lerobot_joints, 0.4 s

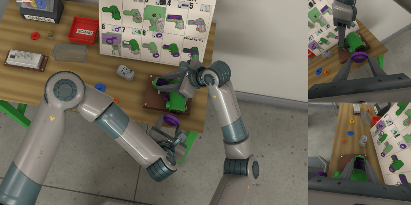R joints 57 23 -31 91 -103 95 -32, 695 -81 79, 12 63 -77, 98 -19 0, 41. L joints 105 -6 -107 117 -124 93 104, 545 -130 69, 72 -1 -69, -27 -92 -27, 63. Torso joints 566. Base. Camera 210 -124 1150, 35 6 -94, 18 -98 1
{"right_j1.pos": 57.5, "right_j2.pos": 23.1, "right_j3.pos": -31.3, "right_j4.pos": 90.5, "right_j5.pos": -103.3, "right_j6.pos": 95.1, "right_j7.pos": -31.5, "right_grip.pos": 32, "left_j1.pos": 104.6, "left_j2.pos": -6.5, "left_j3.pos": -107.1, "left_j4.pos": 116.6, "left_j5.pos": -124.1, "left_j6.pos": 93.1, "left_j7.pos": 104.5, "left_grip.pos": 49, "t1.pos": 566.4, "forward.pos": 0.0, "left.pos": 0.0, "turn_left.pos": 0.0}

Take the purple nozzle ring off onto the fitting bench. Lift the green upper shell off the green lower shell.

{"right_j1.pos": 57.3, "right_j2.pos": 23.1, "right_j3.pos": -31.3, "right_j4.pos": 90.5, "right_j5.pos": -103.3, "right_j6.pos": 95.0, "right_j7.pos": -31.6, "right_grip.pos": 25, "left_j1.pos": 113.6, "left_j2.pos": -2.9, "left_j3.pos": -113.6, "left_j4.pos": 124.1, "left_j5.pos": -123.2, "left_j6.pos": 83.4, "left_j7.pos": 70.4, "left_grip.pos": 42, "t1.pos": 567.0, "forward.pos": -0.1, "left.pos": 0.0, "turn_left.pos": 0.0}
